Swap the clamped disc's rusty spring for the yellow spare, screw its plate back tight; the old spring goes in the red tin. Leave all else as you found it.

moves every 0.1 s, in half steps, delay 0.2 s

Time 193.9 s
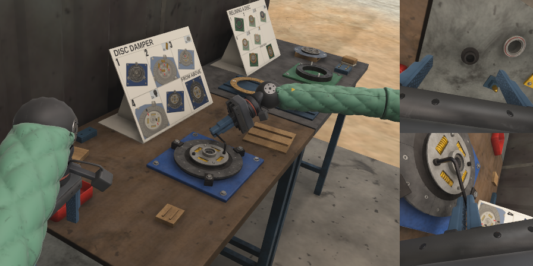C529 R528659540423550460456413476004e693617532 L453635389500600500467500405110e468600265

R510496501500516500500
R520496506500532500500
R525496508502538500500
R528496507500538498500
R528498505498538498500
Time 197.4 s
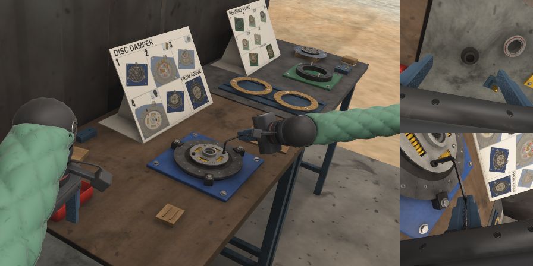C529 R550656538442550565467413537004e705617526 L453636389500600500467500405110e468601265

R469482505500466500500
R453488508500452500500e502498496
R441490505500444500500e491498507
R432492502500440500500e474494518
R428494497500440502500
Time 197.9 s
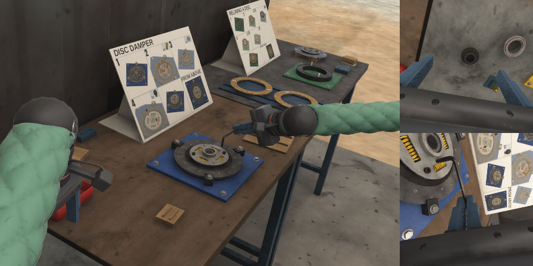C529 R544653539430550550459414529004e708617524 L453635389500600500467500405110e468601265

R432494494500448502500
R439496490500454502500
R445496489500460500500
R449496489500460500500
R451498487500460500500
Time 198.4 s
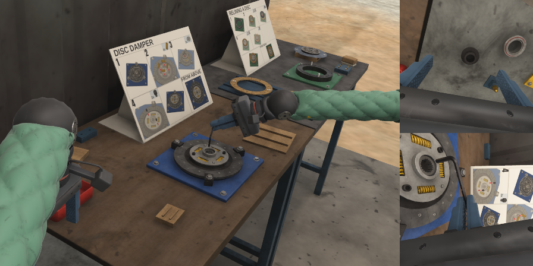C529 R524653539414550508450413504004e697614530 L453636389500600500467500405110e468600265

R451502487500460500500
R453506484500456500500
R454508482500452500500
R460506480500452502500
R468506479500454502500
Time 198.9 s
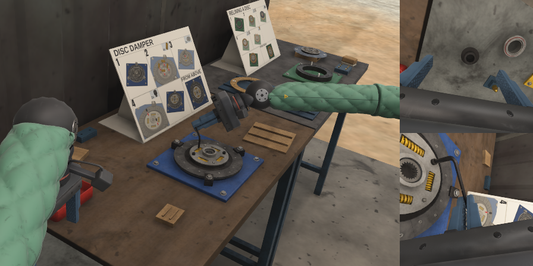C529 R511655536417551475451414486004e680616536 L453636389500600500467500405110e468600265

R481504484500466502500
hold
R502496496502496500500
hold
hold
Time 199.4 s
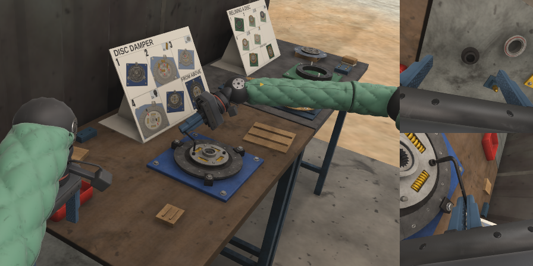C529 R505657533427550453459413473004e670617539 L453636389500600500467500405110e468600265

R496502496500494500500
R492508495500490500500
R494508497
R500502498500498500500
R502498498
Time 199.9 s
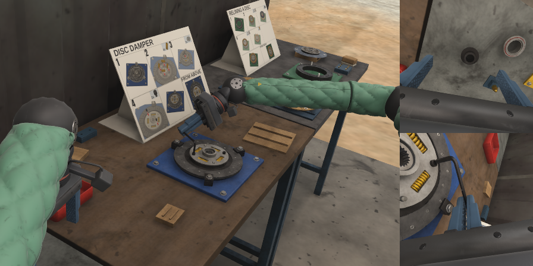C529 R504658533430550449460413470004e668618540 L453636389500600500467500405110e468600265

R504500498
R504500498502504500500
R504500500500508500500
R506500501500510500500
R508500503502512500500
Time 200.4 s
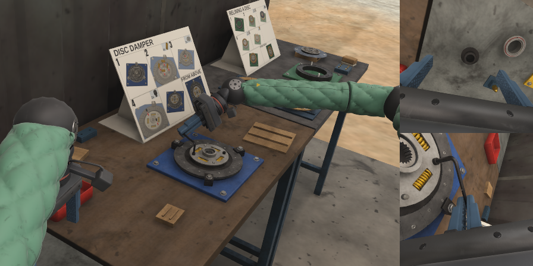C529 R504659533429550451459413472004e669618540 L453636389500600500467500405110e468600265

R510498503502516500500
R510498503500516500500
R508498501500510500500
hold
R502498496502500498500
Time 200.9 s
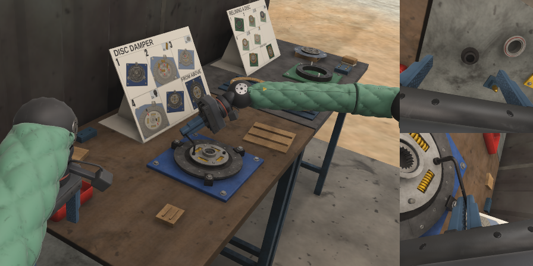C529 R506659535423549460456413477004e674617538 L453635389500600500467500405110e468600265

hold
R500496496502500500500
hold
R502496498502502500500
R510498501500516500500
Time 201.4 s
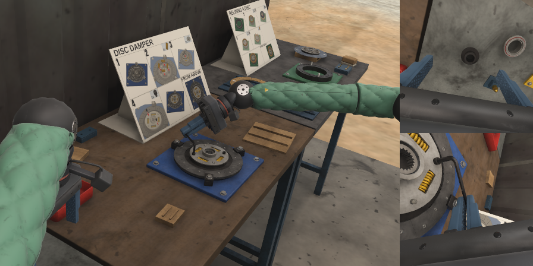C529 R506659535423550461456413477004e674617538 L453636389500600500467500405110e468600265

R520498506500530500500
R526498506502536500500
R526498504502536498500
R526498502500536498500
R524498500498534498500e518502496
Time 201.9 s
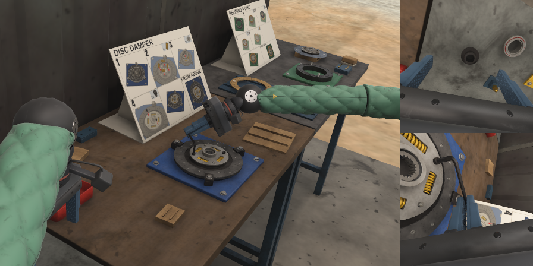C529 R509659536416549479452413487004e682616536 L453635389500600500467500405110e468600265

R524498498498530498500e514504497
R524498496498530498500e510502499
R527498494498532500500e508500499
R529498493498534500500e504502500
R529498493498536498500e500504502
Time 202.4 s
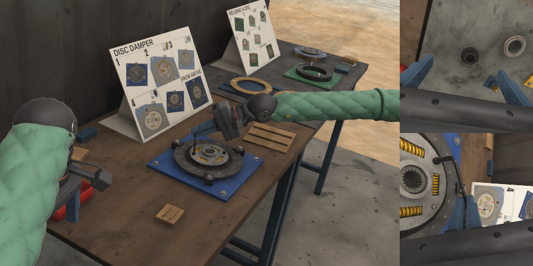C529 R514659537413550504450413501004e688616534 L453636389500600500467500405110e468600265

R529500491498536498500e493504505
R527500489498536500500e487504507
R527498487498536500500e481504510
R528498485498536500500e473504511
R526498482498536498500e467504513
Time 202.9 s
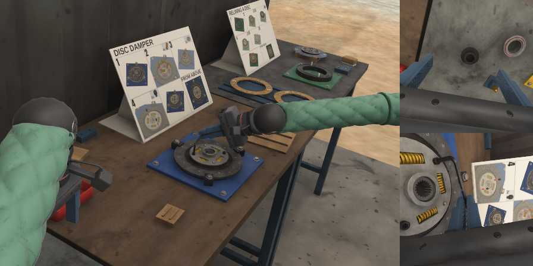C529 R521659536421549536455413519004e689616533 L453636389500600500467500405110e468600265

R526498478498538498500e456504516
R524500476496538500500e448506517
R522500476496538500500
R521500474498536500500
R518500476498532500500
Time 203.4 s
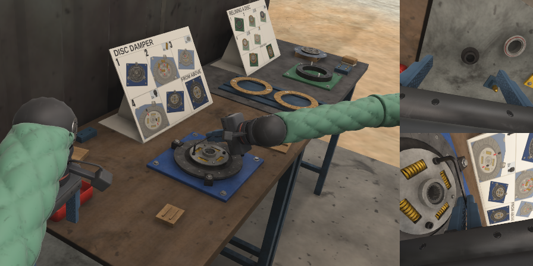C529 R526659533438549561465413534004e680617537 L453636389500600500467500405110e468600265

R512500481
R505500486496504498500
hold
hold
R498498496498488500500
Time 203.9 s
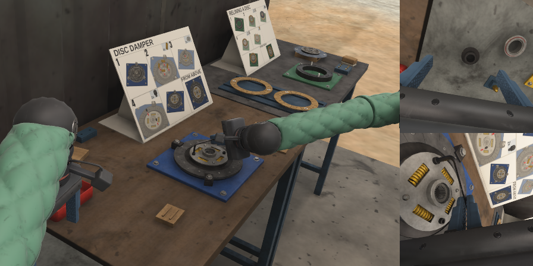C529 R529659531450549571472413540004e673618539 L453636389500600500467500406110e468600265

R494496503498478500500
R494494503498482500500
R498490500
R498484496500498500500
R498478496
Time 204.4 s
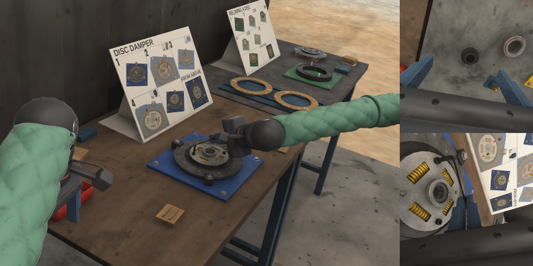C529 R528659532444550566467413538004e677617537 L453635389500600500467500405110e468600265

R500472496
R498470498500498500500
R480468494493486491500
R457470488485470485500
R428480479480458478500
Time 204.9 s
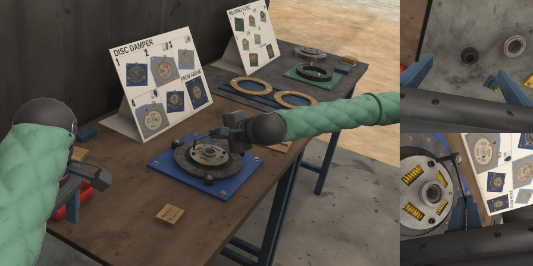C529 R527654532442551564466414538004e678617537 L453635389500600500467500405110e468600265

R404492475479452472500
R392498472481448468500e389492524 Le497506510
R394500472483448468500e380486519 Le497506512
R398498472487450467500
R400500473489448465500
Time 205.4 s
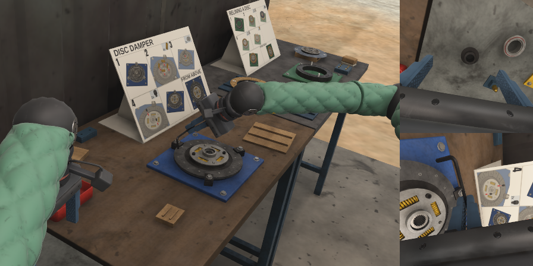C529 R504651527439574529432433530004e658615542 L453636389500600500467500405110e468601265

R400498474493448465500
R402498477497450464500
R402500477501450464500e327480480
R402500479506448462500
R401496483510448463500
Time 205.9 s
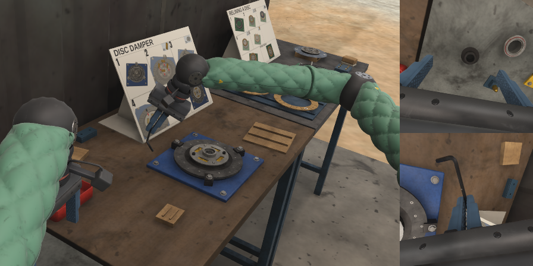C529 R480652521458591500409458500004e628613542 L453636389500600500467500405110e468600265

R405496483513450465500
R403498485517450467500
R403498489519450468500
R402496491523450470500
R400496491527450472500
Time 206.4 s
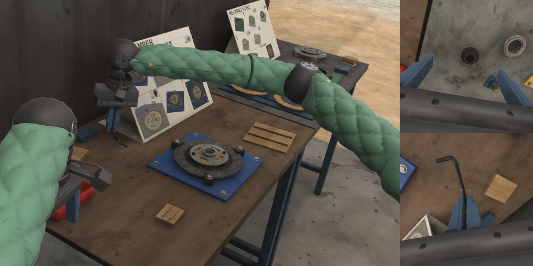C529 R450653517495600497414495450004e575605526 L453636389500600500467500405110e468601265

R400498493531450475500
R400506495532448477500
R418532498534448479500
R442558503536450483500
R469568507533454487500
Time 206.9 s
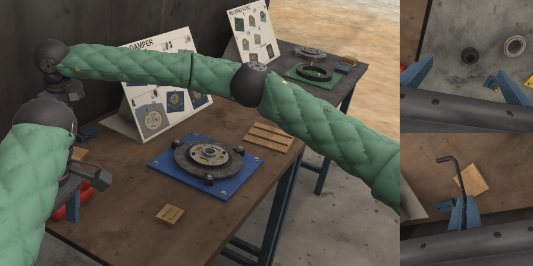C529 R423654515516596523448528419004e541601499 L453636389500600500467500405110e468601265

R491560509527464492500
R503544508516478498500
R504526502
R502510498
hold
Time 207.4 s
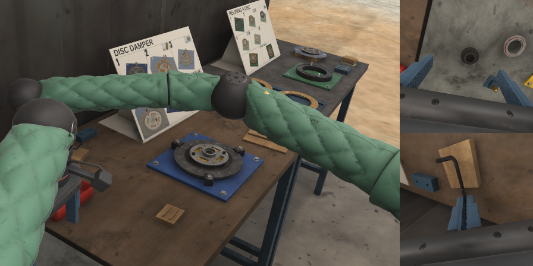C529 R417669516513587548478550416004e537605495 L453635389500600500467500405110e468601265

hold
hold
hold
hold
R504496500
hold
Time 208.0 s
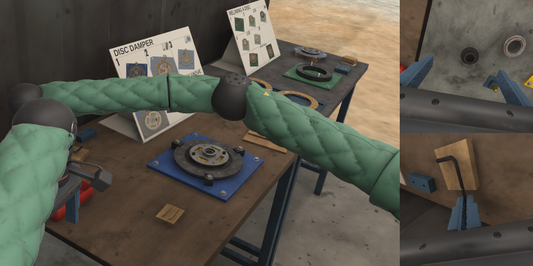C529 R417670516513587548477550416004e537606495 L453636389500600500467500405110e468601265

R504496500
hold
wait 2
R502502498
R500506498
R500510498
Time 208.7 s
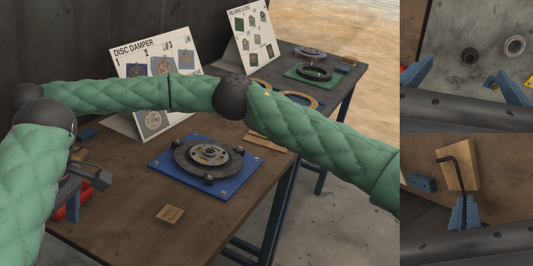C529 R417671517513587548477550416004e537606495 L453636389500600500467500405110e468601265

R502508498
hold
hold
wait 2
R502498498
hold
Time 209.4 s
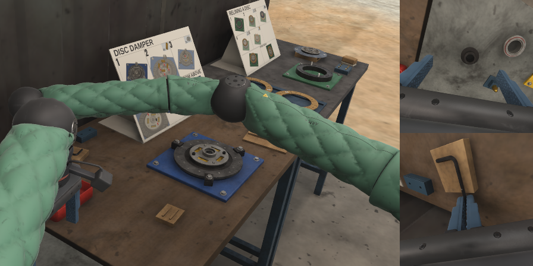C529 R417673517513587548477550416004e537607495 L453636389500600500467500405110e468601265

hold
R502498498500500500510
R502496498500500500509
hold
R502496498
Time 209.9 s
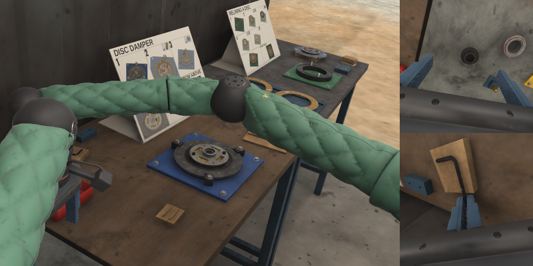C529 R417673517513587548478550416014e537607495 L453636389500600500467500405110e468601265

R502494496
R501480488
R498464480
R496454474492500501500
R495450471482500504540
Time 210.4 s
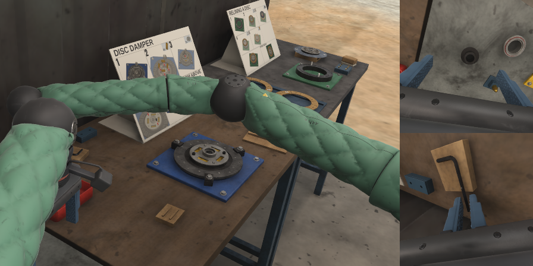C529 R416670514513587548478550416013e536605494 L453636389500600500467500405110e468601265

R499438470475500508540
R503424468471500509540
R511414473469500509528
R516410479467500507500
R519414486467500507500
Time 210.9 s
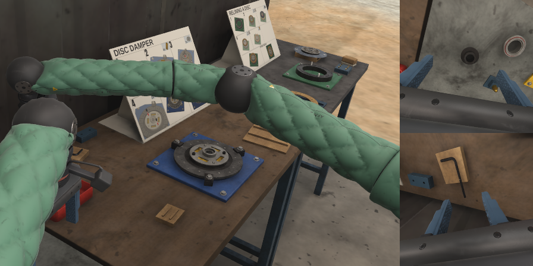C529 R416653507507596528475529408060e540599498 L453636389500600500467500405110e468601265

R519420488469500509500
R515438491473500508500
R511454491477500506500
R507474493486500503500
R504488496
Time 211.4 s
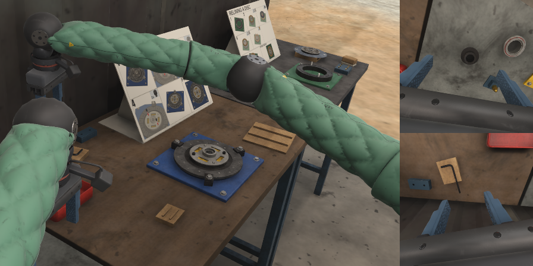C529 R419636504501600504475504403060e546596502 L453635389500600500467500405110e468601265

hold
hold
hold
hold
hold
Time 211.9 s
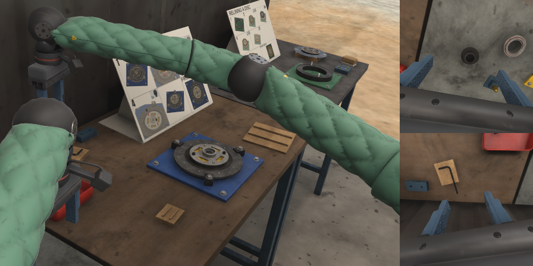C529 R420634504500600500474500403060e547596503 L453636389500600500467500405110e468601265

hold
hold
hold
hold
hold
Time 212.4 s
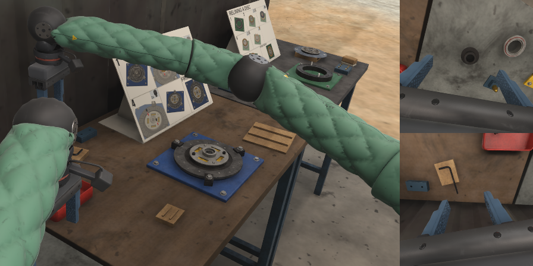C529 R420634504500600500474500403060e547596503 L453636389500600500467500405110e468601265

done
